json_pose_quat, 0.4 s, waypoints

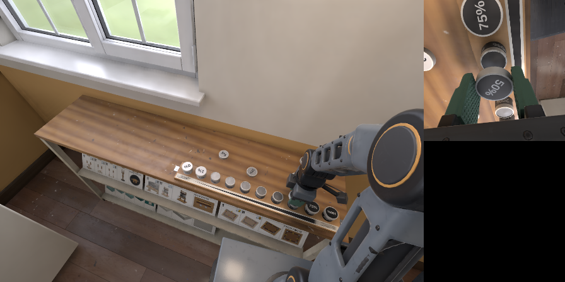R 365 -10 87, 0 0 -100, -100 10 0, 40. Base. Camera 14 186 718, 62 16 -77, 25 -97 0
{"arm": {"position": [0.365, -0.010, 0.087], "rotation": [0.001, 0.672, -0.740, 0.001], "gripper": 0.040}, "base": [0.000, 0.000, 0.000]}

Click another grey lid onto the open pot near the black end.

{"arm": {"position": [0.364, -0.019, 0.068], "rotation": [0.000, 0.672, -0.740, 0.001], "gripper": 0.030}}
